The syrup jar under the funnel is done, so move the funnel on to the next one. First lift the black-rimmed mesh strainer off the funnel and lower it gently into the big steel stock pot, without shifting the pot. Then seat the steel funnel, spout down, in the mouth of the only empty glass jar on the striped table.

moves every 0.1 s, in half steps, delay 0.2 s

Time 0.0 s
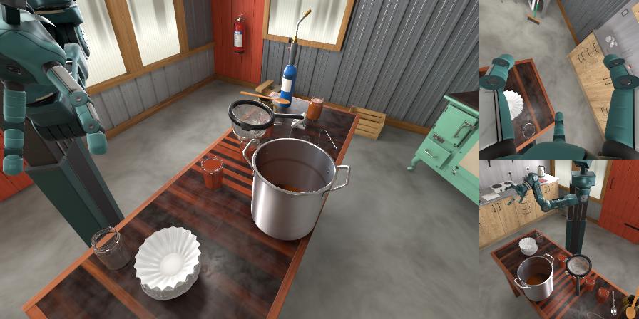C541 R439539300513561422403494478148t500416653i573542653m427542653e406565359

hold
R510506509505500497500t500505500i496498500m504498500
R526514519512500495500
R547524534521500491500i496498500m504498500
R566532549530498487500t500504501i494497502m506497502
R578540560534498486500t500515503i480488504m520488504
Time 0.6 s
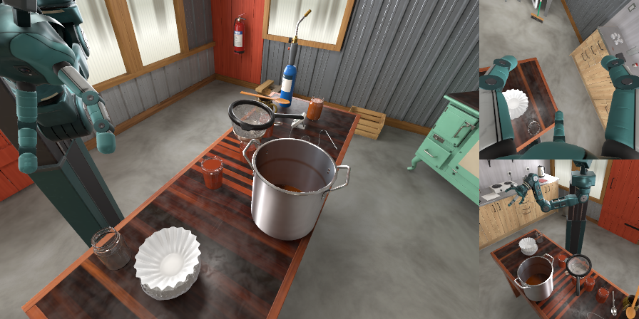C541 R442541303515565426402498478143t500420653i569540653m431540653e407566360

R581542565536498488500t500502501i495497501m505497501
R582542569535498490500t500511502i484491502m516491502
R579540573533496491500t500492498i511507497m489507497
R579540574529496492500
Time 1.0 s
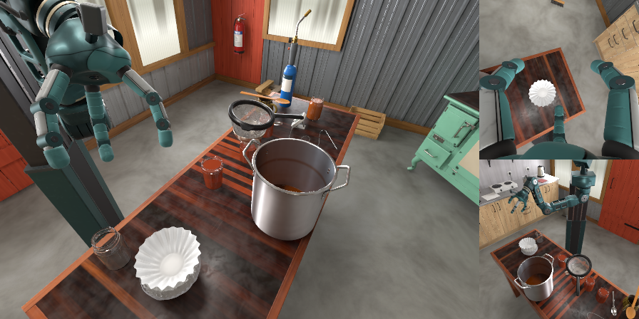C541 R459550316523580444403512478120t500428655i557533656m443533656e415567364

R577540574526496494500
R576538576524494495500
R575538580521494497500t500499499i502501499m498501499
R575538582517494498500
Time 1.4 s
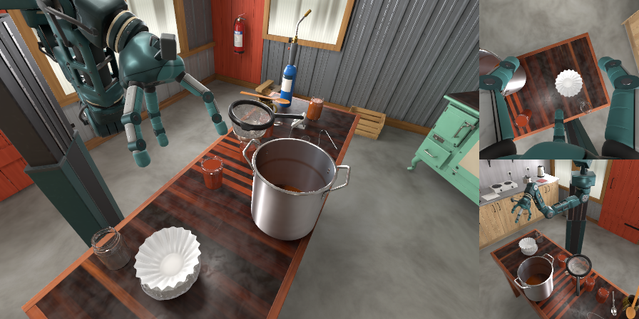C541 R475559332528588462404521479138t500422653i567538653m433538653e424570371

R573536581515494497500
R571534583513494497500
R568536584513494497500
R568536586511492497500
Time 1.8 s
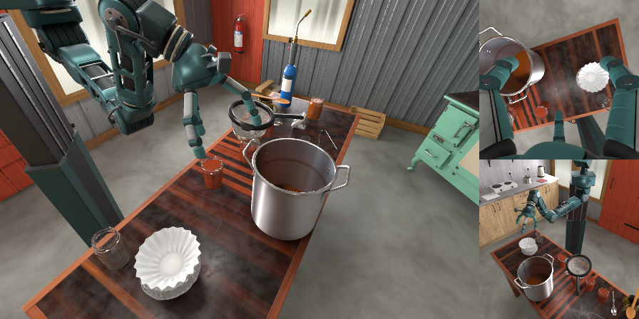C541 R491566350531592475406525478140t500422652i568539653m432539653e432575381

R567536588511494498500
R565534590509494498500
R562536591509494498500
R560536593507494498500
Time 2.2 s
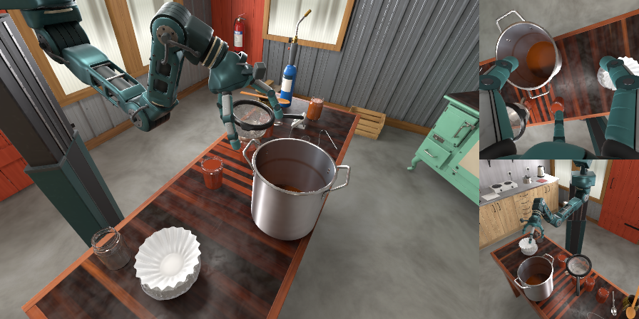C541 R506574368533593484407529476140t500422652i568539653m432539653e439580392

R560536595507494498500
R557534596506494499500
R553536595508496500500
R553536597508496500500
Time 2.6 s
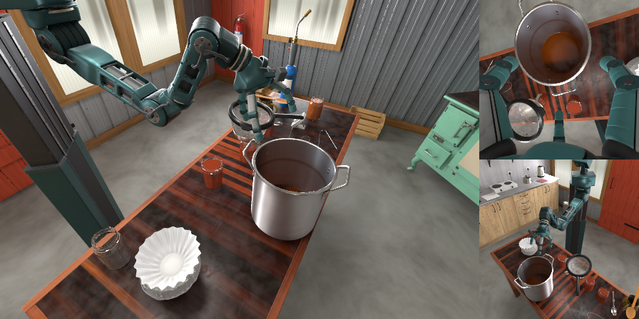C541 R519582388534593490409531474140t500422652i568539653m432539653e443584404

R550536599506496499500
R548536600506496499500
R544538601508496500500
R542538601508496500500
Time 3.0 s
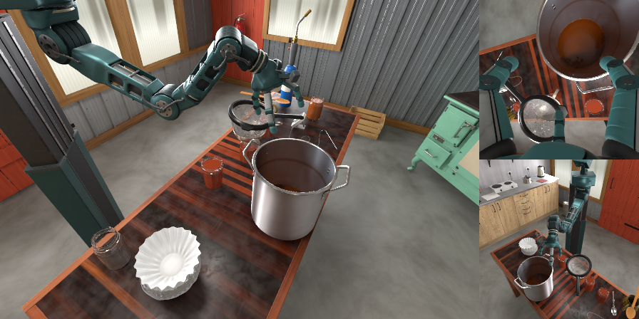C541 R530590409534594496409532473140t500422652i568539653m432539653e447585416

R539538602508496502500
R539538604508498502500
R537538603508498500500
R531536602508498500500
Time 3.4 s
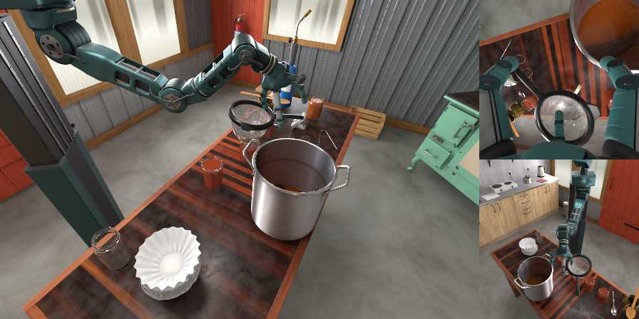C541 R539598431532595503409532472140t500422652i568539653m432539653e449586428

R526534597506498499500
R520528579505500497500
R515520557505500497500
R509510533
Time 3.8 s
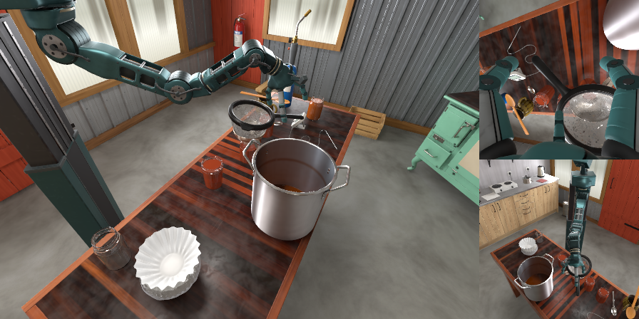C541 R545606452532594508409533473140t500422652i568539653m432539653e450583439

hold
R500500500
hold
hold
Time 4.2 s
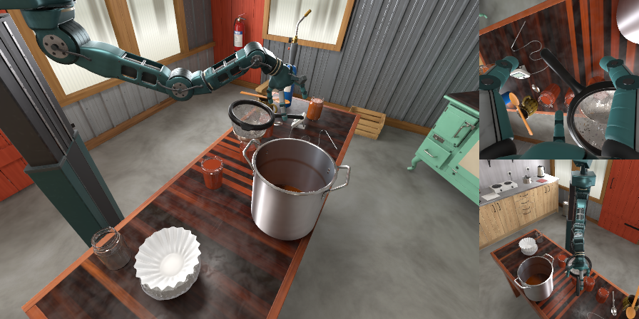C541 R547608458533594509410534473140t500422652i568539653m432539653e451583443

R504508501
R510522502
R518534502
R522542503
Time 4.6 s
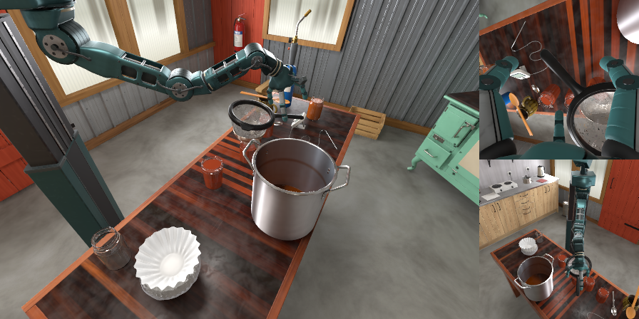C541 R547609458533594509410534474140t500422652i568539653m432539653e451583443

R522540503502500500500
R518534504
R510518500
R502508500
